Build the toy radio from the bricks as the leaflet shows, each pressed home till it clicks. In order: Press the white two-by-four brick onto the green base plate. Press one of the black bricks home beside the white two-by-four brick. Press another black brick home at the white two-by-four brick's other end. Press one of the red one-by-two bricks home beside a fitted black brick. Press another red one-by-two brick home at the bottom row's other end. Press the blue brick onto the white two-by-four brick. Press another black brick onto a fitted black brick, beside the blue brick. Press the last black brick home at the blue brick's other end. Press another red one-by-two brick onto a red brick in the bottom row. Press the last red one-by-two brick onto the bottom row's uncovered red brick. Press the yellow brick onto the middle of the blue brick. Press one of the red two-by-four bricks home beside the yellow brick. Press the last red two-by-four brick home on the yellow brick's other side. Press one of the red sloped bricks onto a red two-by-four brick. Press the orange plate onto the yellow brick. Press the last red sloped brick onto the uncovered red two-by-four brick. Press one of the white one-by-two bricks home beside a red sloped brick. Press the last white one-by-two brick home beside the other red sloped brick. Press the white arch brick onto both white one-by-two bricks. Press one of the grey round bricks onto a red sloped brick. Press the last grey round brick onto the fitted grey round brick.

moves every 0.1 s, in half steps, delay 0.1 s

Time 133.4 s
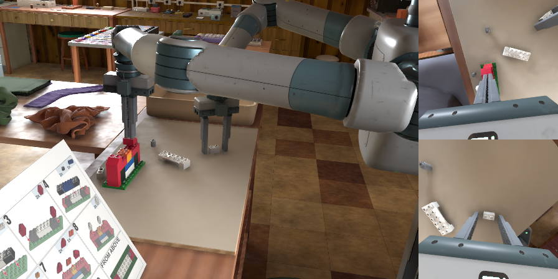C524 R513641543500600499593500537057e556538608 L452619519498600497598501479003e494548445

L511484517497500499500
L510486522
hold
L505496509
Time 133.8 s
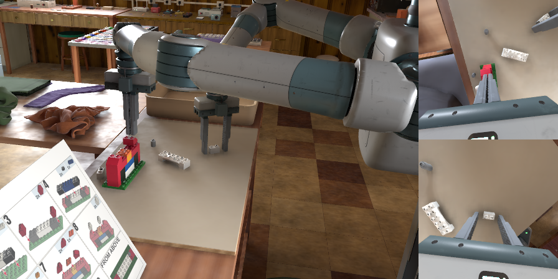C524 R513641543500600500593500537057e556538608 L453617520499600496598500479003e494547447

L503498501
hold
hold
L501498497502500499540
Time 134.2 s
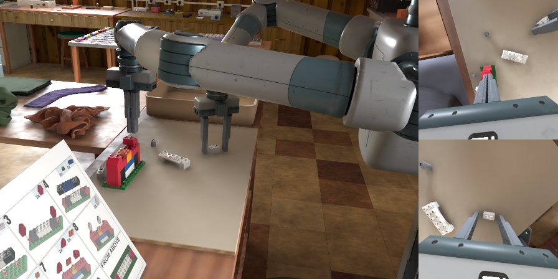C524 R513641543500600500593500537057e556538608 L453617522499600496598500479003e495547449

L493500492505500497540
L487500489508502498534
L486500487508502498500
hold
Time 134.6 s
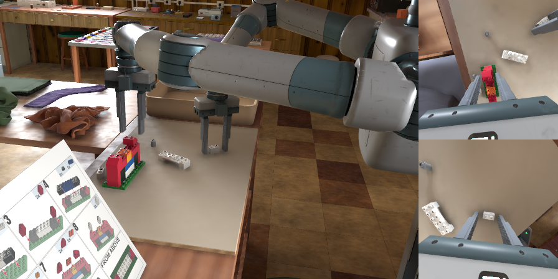C524 R513641543500600499593500537057e556538608 L452617521500600498598500479057e494547448

hold
hold
hold
hold
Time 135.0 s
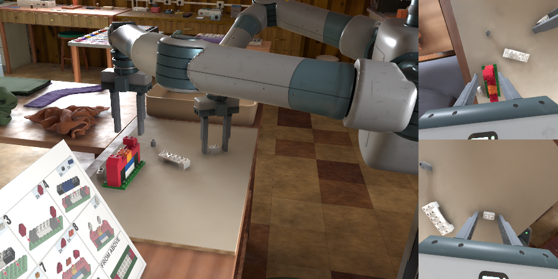C524 R513641543500600499593500537057e556538608 L451617520500600500598500478058e494548446

hold
L504512498500498500500
L502526499500494500500e504514507
L502536499
L502534499
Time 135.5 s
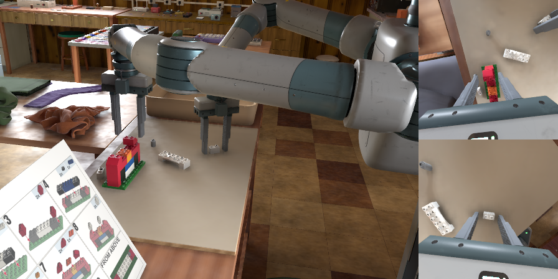C524 R513641543500600499593500537057e556538608 L451619521500600500598500480058e494549447

L504526498
L503516496
hold
hold
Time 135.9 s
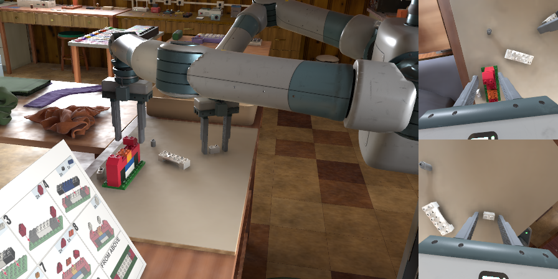C524 R513641543500600499593500537057e556538608 L451623521500600500598500481058e494551447

hold
hold
L504498498500500500460
L504498498500500500460
L504498498500500500460
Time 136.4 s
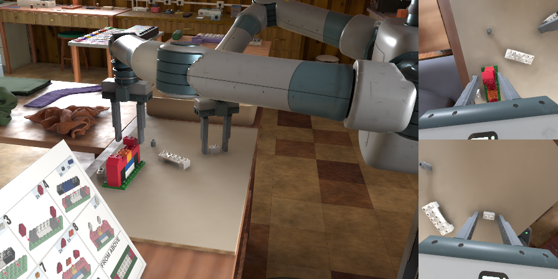C524 R513641543500600499593500537057e556538608 L451624521500600500598500481040e494551447

L502498499501500502469
L501498497
hold
L504490495
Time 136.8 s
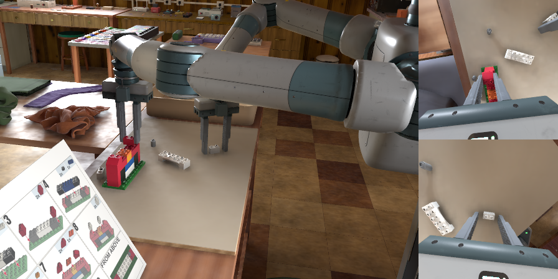C524 R513641543500600499593500537057e556538608 L451624521500600500598500481030e494551446

L511474494500502500500
L512470493
L511482494
L508498493
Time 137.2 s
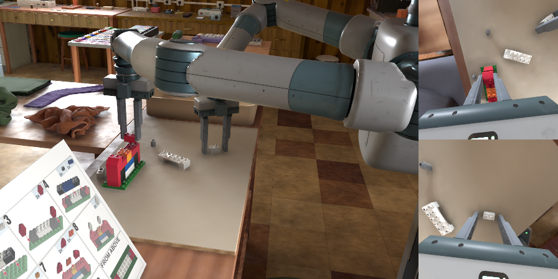C524 R513641543500600499593500537057e556538608 L452621520500600500598500480030e494549445

hold
L503504496
hold
hold
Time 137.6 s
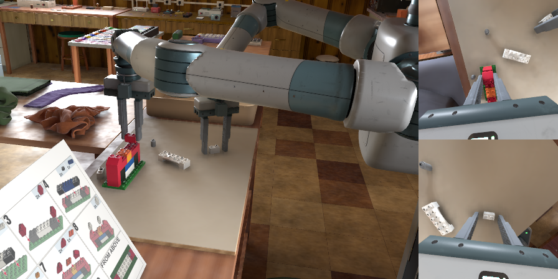C524 R513641543500600499593500537057e556538608 L452621520500600500598500480030e493550445

hold
L502512499
L502522499
L498520501
L496508502
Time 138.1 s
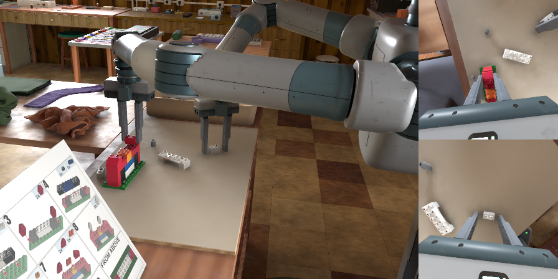C524 R513641543500600499593500537057e556538608 L453623520500600500598500480030e493551445

L498498496
L501498490
L506500494
L508500498
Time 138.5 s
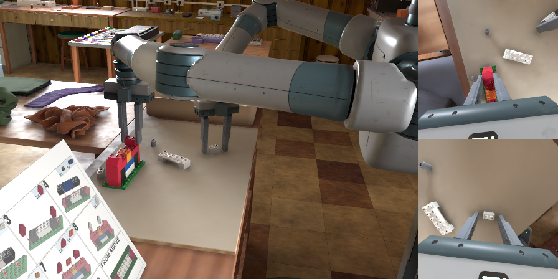C524 R513641543500600499593500537057e556538608 L452624520500600500598500480030e493551445

L503500501
L498504501
L498520501
L501538497e502520508
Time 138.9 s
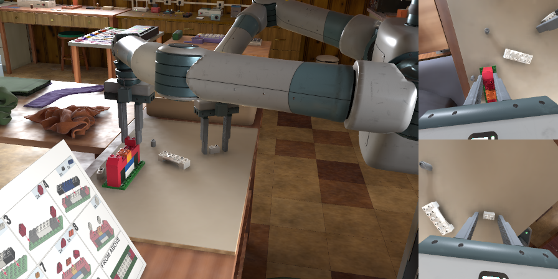C524 R513641543500600500593500537057e555538608 L452624520500600500598500480030e493551445

L503540496
L503532496
L503518496
L503502496
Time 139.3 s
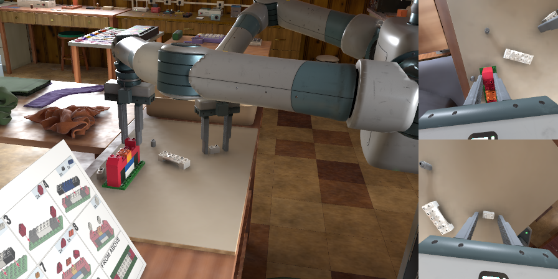C524 R513641543500600500593501537057e555538608 L452625520499600500598501480030e494552446

L504498498
hold
hold
hold
